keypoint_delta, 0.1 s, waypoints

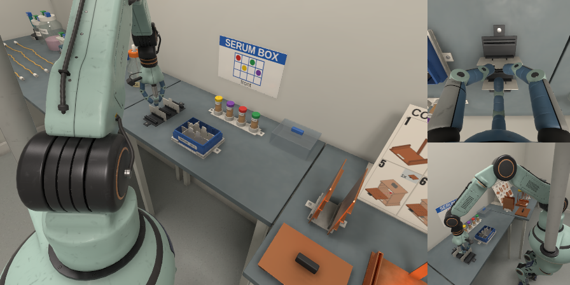R -219 514 820, 0 100 0, -35 0 94, 18, tips 0 -17 147, 15 8 147, -15 9 146. Base. Camera 601, 2 67 75, 100 -3 0

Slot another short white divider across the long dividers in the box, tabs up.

R499509501501500496500499506t500500500i499499499m499501500 B500501500
